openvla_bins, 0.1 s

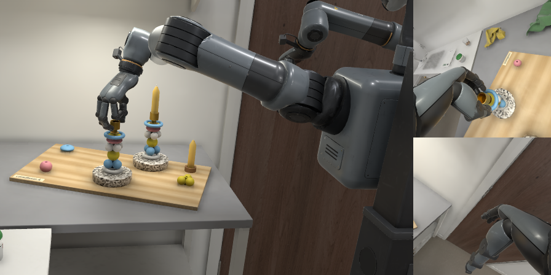R 239 -158 1507, -11 94 31, -22 -33 92, 96, tips 17 -13 122, 29 106 123, 6 107 125, -18 107 121. L -249 -44 1329, 2 89 45, 58 -38 72, 36, tips 17 -21 123, 26 -73 125, 6 -73 125, -13 -41 66. Base. Camera 1382, 11 -94 -31

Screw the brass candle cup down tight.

128 128 128 128 128 128 255 128 128 128 128 128 128 128 128 128 128 128 128 128 128 128 128 128 128 78 128 125 128 127 131 128 128 131 128 128 128 128 128 128 128
